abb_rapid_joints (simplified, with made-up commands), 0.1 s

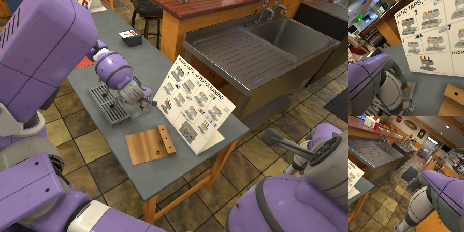R joints 121 62 -25 76 72 -105 -2, 498 -453 522, 21 7 -97, 97 12 22, 96, tips 15 -12 123, 21 106 124, 4 106 125, -12 107 122. L joints 126 29 -110 114 56 -98 127, 515 121 158, 6 6 -100, -76 -65 -9, 5, tips 18 -32 106, 19 -60 108, 6 -45 65, -10 -42 58. Torso joints 414. Base. Camera 147 -443 857, 47 47 -75, 78 -61 10
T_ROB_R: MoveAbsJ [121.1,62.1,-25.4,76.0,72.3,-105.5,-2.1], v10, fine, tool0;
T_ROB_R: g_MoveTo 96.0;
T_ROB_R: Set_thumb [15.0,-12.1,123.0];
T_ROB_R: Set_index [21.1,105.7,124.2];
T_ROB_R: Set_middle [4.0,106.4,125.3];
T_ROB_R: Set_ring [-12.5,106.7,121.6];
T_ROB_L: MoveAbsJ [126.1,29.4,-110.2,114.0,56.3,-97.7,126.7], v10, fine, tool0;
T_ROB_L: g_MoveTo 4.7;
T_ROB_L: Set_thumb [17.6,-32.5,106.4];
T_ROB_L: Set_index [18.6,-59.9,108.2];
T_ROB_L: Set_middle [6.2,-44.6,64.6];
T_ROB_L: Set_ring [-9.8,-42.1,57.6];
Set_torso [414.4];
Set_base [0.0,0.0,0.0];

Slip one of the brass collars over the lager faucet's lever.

T_ROB_R: MoveAbsJ [120.0,62.4,-25.3,76.6,72.6,-105.0,-1.9], v50, fine, tool0;
T_ROB_L: MoveAbsJ [132.0,43.8,-111.2,122.2,53.4,-89.7,110.7], v600, fine, tool0;
T_ROB_L: g_MoveTo 0.0;
T_ROB_L: Set_thumb [17.6,-35.1,104.8];
T_ROB_L: Set_index [19.2,-55.6,106.3];
T_ROB_L: Set_middle [6.3,-44.7,64.6];
T_ROB_L: Set_ring [-9.8,-41.3,58.4];
Set_torso [417.5];
Set_base [0.0,0.1,0.0];
